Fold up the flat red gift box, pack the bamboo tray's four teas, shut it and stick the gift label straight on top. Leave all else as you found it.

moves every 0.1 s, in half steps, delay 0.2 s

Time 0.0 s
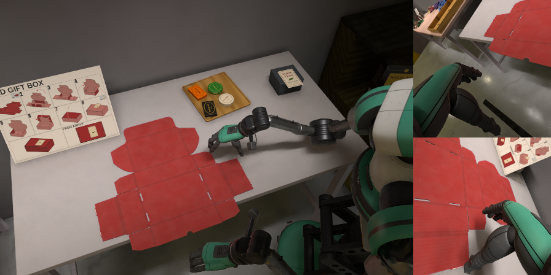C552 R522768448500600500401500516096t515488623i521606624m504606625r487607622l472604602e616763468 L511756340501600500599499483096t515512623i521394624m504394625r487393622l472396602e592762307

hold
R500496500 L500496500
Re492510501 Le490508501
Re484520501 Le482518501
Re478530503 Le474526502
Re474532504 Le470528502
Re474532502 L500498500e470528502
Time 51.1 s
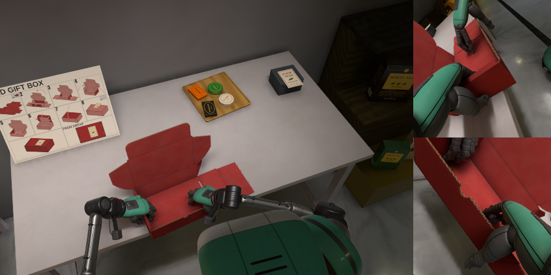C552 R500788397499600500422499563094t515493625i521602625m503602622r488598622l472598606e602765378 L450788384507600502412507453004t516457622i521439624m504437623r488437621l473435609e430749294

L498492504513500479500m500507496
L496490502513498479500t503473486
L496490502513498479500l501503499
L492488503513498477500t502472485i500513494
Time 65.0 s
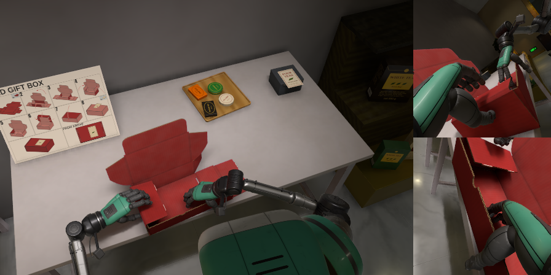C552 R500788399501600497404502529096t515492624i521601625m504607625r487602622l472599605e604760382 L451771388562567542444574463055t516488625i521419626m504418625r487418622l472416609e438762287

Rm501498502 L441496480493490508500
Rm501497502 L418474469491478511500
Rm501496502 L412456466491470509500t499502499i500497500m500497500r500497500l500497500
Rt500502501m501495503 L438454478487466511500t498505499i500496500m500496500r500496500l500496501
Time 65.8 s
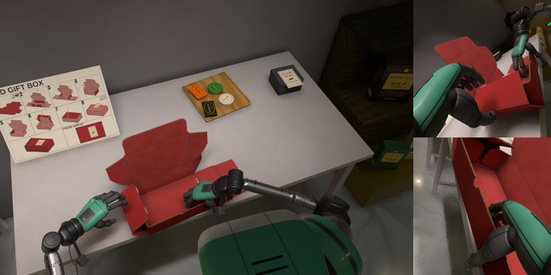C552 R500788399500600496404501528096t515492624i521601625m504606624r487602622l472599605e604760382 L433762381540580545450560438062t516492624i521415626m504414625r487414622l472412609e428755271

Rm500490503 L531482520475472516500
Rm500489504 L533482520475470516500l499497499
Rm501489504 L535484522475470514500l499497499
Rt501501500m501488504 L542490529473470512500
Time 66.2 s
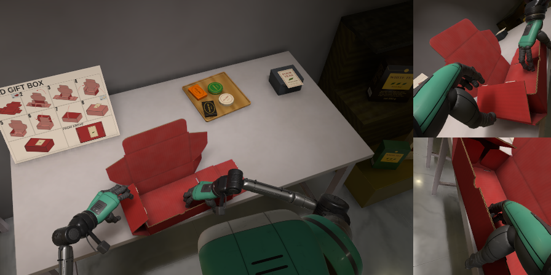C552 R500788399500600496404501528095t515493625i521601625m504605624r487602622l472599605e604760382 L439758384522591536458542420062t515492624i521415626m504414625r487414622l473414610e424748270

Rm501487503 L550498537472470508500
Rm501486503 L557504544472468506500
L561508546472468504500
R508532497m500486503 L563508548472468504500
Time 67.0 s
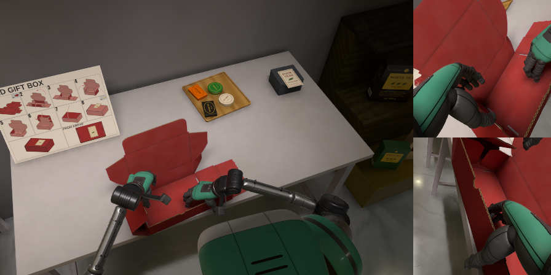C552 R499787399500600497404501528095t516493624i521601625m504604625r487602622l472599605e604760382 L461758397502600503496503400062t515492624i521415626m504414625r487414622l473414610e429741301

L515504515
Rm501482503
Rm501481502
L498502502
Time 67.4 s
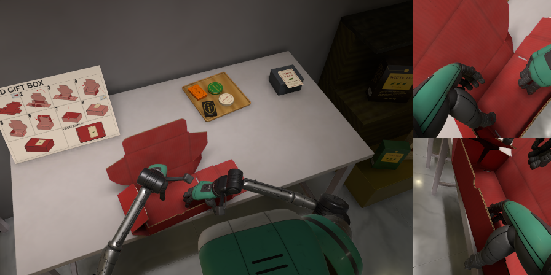C552 R499787399500600497404501528095t515493624i521601625m504604625r487602622l472599605e604760382 L467759401500600494508494400062t515492624i521415626m504414625r487414622l473414610e433739309

Rm501480502
L500502502
Rm500479502 L502500502
hold
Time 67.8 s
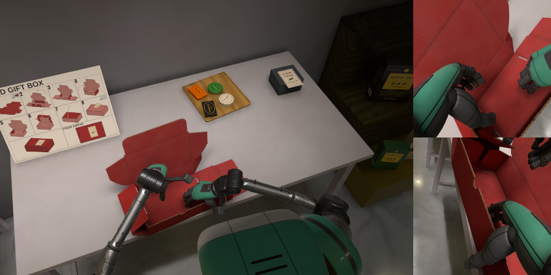C552 R499788399500600497404501528095t515493624i521601625m504604625r487602622l472599605e604760382 L468759401500600494508494400062t515492624i521415626m504414625r487414622l473414610e433739309

hold
Rt499501500m500478502 L498502504
hold
Rm501477502 L498516504498500498500
L500544504
Rm501476502 L502574504
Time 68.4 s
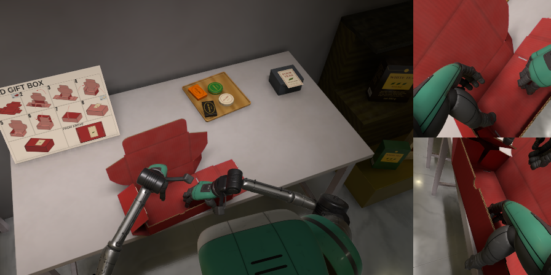C552 R499788399500600496404501528094t515493624i521601625m504603625r487602622l472599605e604760382 L468759401500600494508494400062t515492624i521415626m504414625r487414622l473414610e433739309

L502594504496500500500
L502602504
Rm500475502 L502600504496500498500
L502586504
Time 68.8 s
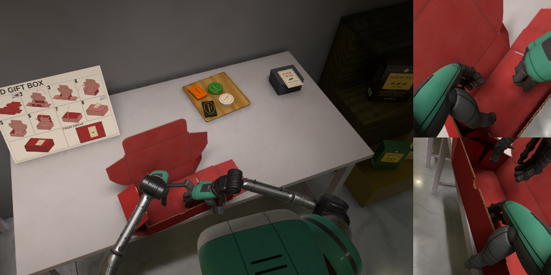C552 R499788399500600497404501528094t515493624i521601625m504603625r487602622l472599605e604760382 L468774401501600492507492401062t515492624i521415626m504414625r487414622l473414610e435746306

L500566504
R512532495493500486500m501474502 L500544502
R512530495495500486500 L500522502
R511530491495502486500t500502500 L502518498i500498500
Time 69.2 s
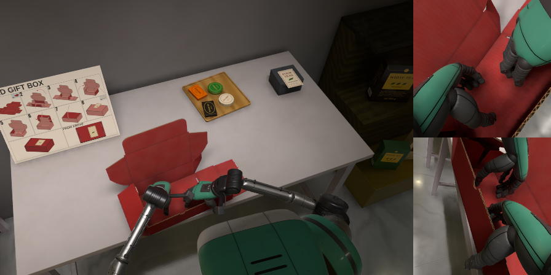C552 R499787399500600497404501528094t515493624i521601625m504603625r487602622l472599605e604760382 L469789402502600491507491401062t515492624i521416626m504415625r487414622l473414610e437751304

R513530485493504486500t500503501 L503518492496504500500i500497500
R517530477493506486500t500503501 L507518484494506500500m501498500e491498491
R518530469491506487500t500503501m501480501 L513516477494508500500i501498500m501499501
R518530465491508487500 L514516475494508500500
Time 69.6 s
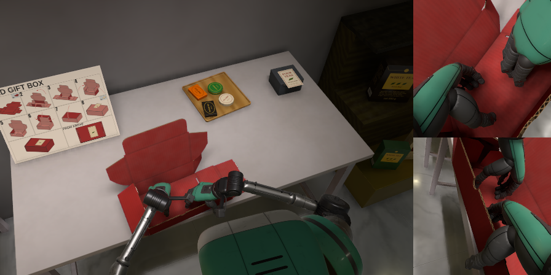C552 R500787398499600499404500529090t515494624i521601625m503597626r487602622l472599605e605760381 L469789401501600494506494400063t515492624i520414625m503413625r487414622l473414610e436751302

R518528465491508487500m502488501 L513516477494508498500i501502500m501501501
R516528467491506489500m502493501 L511516477492508499500i501503500
R514528469491504489500t500501500m502498502 L507516480492508499500
R512526473491504489500m502502502 L507516482i500503500m500502501
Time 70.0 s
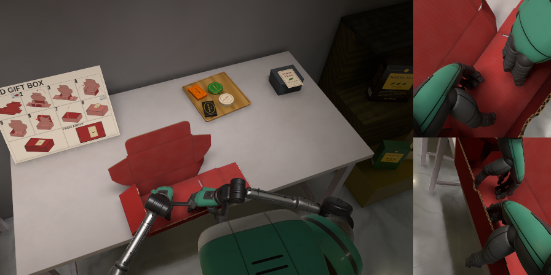C552 R502788392500600498406501535082t515496625i521601625m504586625r487602622l472599605e608761379 L471789397501600494501494400065t515492624i521412625m504413625r487414622l473414610e435751300

R511526477493504488500m502506503 L505516486494504500500
R509526483m502509503 L503516490
Rm501511503 L502516494i500502501
R506526494492500493500m501513503 L500516496492502499500m500501502
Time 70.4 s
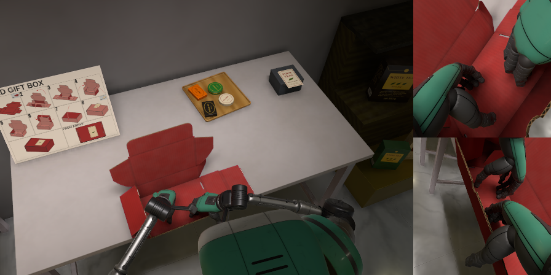C552 R504788388501600498407502538082t515497625i521601625m504587624r487602622l472599605e608761378 L473789394500600494497494400063t515492624i521414625m504414625r487414622l473414610e434752298

Rm501513503 Li500503501
Rt501500500m501514503
Rm502516503 Lm500502501
Rm502518502
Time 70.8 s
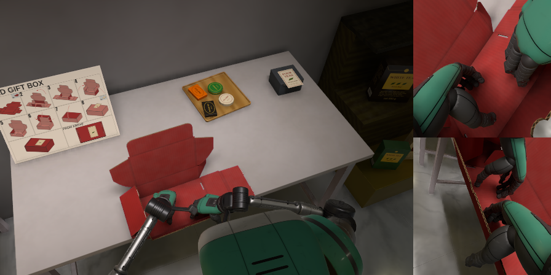C552 R504788387500600498408501538084t515497625i521601625m504591624r487602622l472599605e609761378 L473789394500600494497494400064t515492624i521414626m504413625r487414622l473414610e434752298

Rm502520501
Rt499497500m502521501 L500518496494500498500
Rt499496500m502522500
Rm502523499 Li500503500m501503501
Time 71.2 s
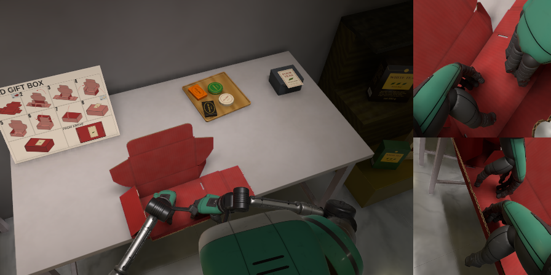C552 R504788387500600498408501539085t516497625i521601625m504592625r487602622l472599605e609761378 L473789394500600494497494400063t515492624i521414626m504413626r487414622l473414610e434752298

R498530500m502524498 L498518498
Rt499499499m502525498 L496520498494508498500i500503499
Rm502526498 L494524496496516498500
Rm501524498 L492526497496520498500m502503500
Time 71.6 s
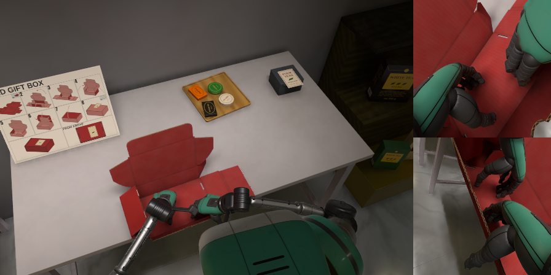C552 R505788387500600498408501539090t515493625i521601625m504594625r487602622l472599605e609761378 L473789394500600494497494400063t515492624i521415626m503413625r487414622l473414610e434752297

R498526502t500499500m501523498l500502499 L492528497496520498500i500498500m502503501
R498510504491500491500t500498500i500502500m501522497r500502500l500503498 L494532494500516498500i500497500
R496492506493504490500m501517498 L494538494504510498500
R487484517495512492500m500506499 L495538492502506498500i500496501l499496499
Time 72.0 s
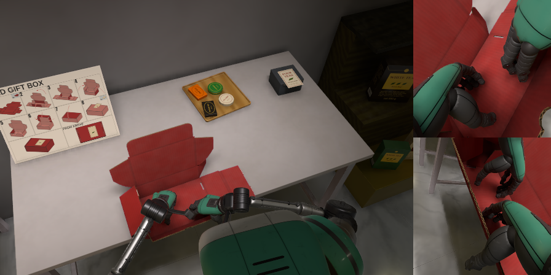C552 R504788386500600498408501538096t515492624i521601625m505609624r487602622l472600605e609761378 L472789394499600497484497401061t515492624i521417625m504415625r487414622l473414610e432752295

R482484527500520498500t500503501i500498500m499490502r500499500l499501499
R480492533502526500500m499481503r500498500 Lt498499501i500500501m501500501l499496499
R480496531504528500500t500503501m499483502 L498538494t497499501i500501500m501500501l500499499
R480500531504528500500t501500500
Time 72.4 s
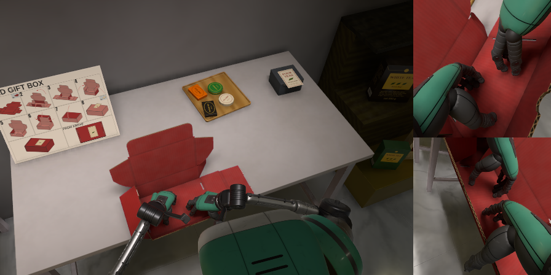C552 R503785390502600496412504548096t514489623i521601626m505615624r487603622l473598606e604763379 L471790394500600501481501402063t517493624i521413626m504416625r487414622l472411609e432752293

R480504531504526502500t501502501i500498501m500500501r500498500l499502499 Lt497499501m501499501l500501500
R481510523504520502500t502508502i500496501m500500501r500496500l499500500
R487518515504514500500i500496501e488506501 Lm500498501
R493524508502508498500m500499500 Lt497500501
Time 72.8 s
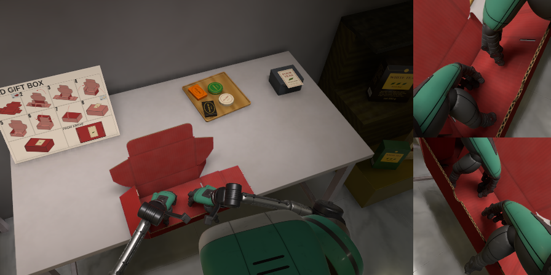C552 R500784396500600499423501563096t513487623i521600626m504604626r488600622l473597606e599765379 L472790394500600500481500402062t516492624i521414626m505416625r487414622l472411609e432752294

R496528506t501508502i500497500m500498500r500498500l500501500
R496534502t500507502i500496500m500498500 Lm500498501
R498540502t500507502i500496500m500497500r500498500
R500538502t500502500i500499500r500498500 Lt497501500m500498501
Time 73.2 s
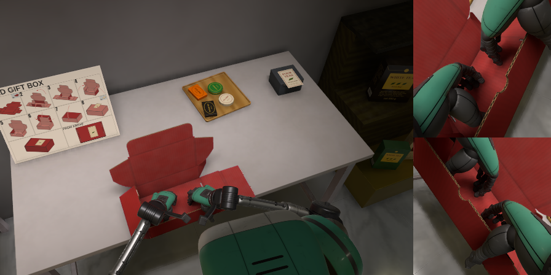C552 R499787396500600500426500567086t516498626i521595626m504602626r488597622l472596607e599766379 L472789394500600500480500402062t515491625i521414626m504415625r487414622l472411609e432752294

R500536502496500496500t500499500m500500501 Lt499500500i500501500m500499500
Lt500496500i500503500m500502500
Ri501501500 Lt500494500i500504500
Rt500497499i501502499m501500500 L494534498t500495500m500502500
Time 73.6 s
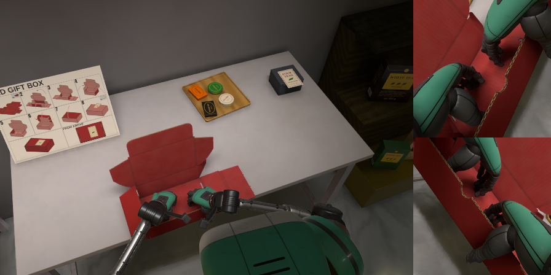C552 R498788396497600503426496567082t515500626i520593626m503601625r488595622l472596606e600766378 L472789393500600500481500402061t515490625i521414626m504414625r487414622l472411609e432752294

Rt500496499m501501500 L492508503t500497500i500502500m500501500r500499500
Rt500495499i501503500 L490472507t500499500m500502500r500502500l500503500
L485428511506506498500t500497500m500502500r500504500l500505500
Rt499498499 L483392509512512497500t501486498i500507499m500504499
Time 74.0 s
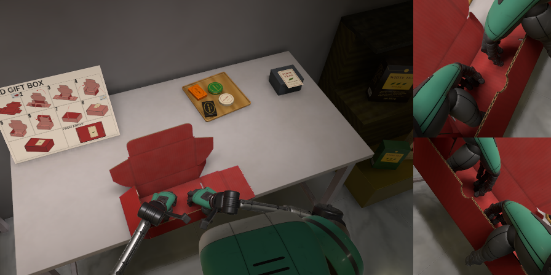C552 R498788396496600503426495567086t516496625i520593625m503601624r488595622l472596606e601766378 L472789393500600499480499402058t515488625i521416626m504414625r487414622l472411609e431751294

L476386502516520495500t502476496i500512499m500506499l500501500e473456490
Rt499499500 L468392496520524493500t500502500i500501500m500501500
L453414487525526490500t499513501i500495501m500500501
Rt500499500 L440444476529524486500
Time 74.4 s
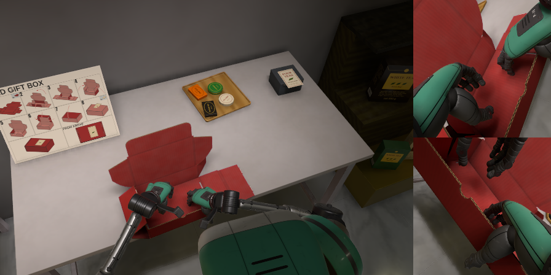C552 R498788397496600503426495567090t515494624i520595626m503603625r488595622l472596606e601766378 L468768394503600508471508405034t516472623i521425625m504419624r487418622l472416609e426744292

Ri501502500 L430470466529522484500
L423484463531520484500
L423492463531520482500
L425496463531518482500
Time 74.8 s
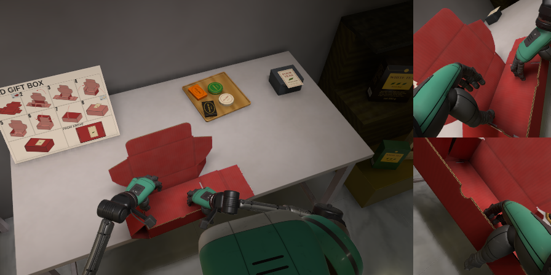C552 R498788396496600504426495567092t516492624i520595626m504603625r488595622l472596606e601766377 L457756389515595527457530415054t515488624i521418626m504418625r487418622l472415609e422744277

Ri501502499 L434502466531518480500
L444510468531516478500
L452518469531514476500
L456522469531512476500
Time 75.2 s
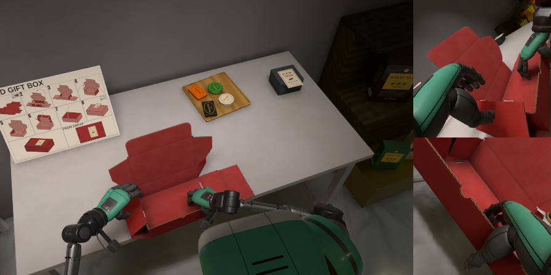C552 R498788396496600503426495567092t516492624i520595626m504603624r488595622l472596606e601766377 L443754381531584545453554430055t515488624i521418626m504418625r487418622l472415609e425749265

L460522471531514476500
L460524473530514474500
L466528476530514474500
L473532480530512474500
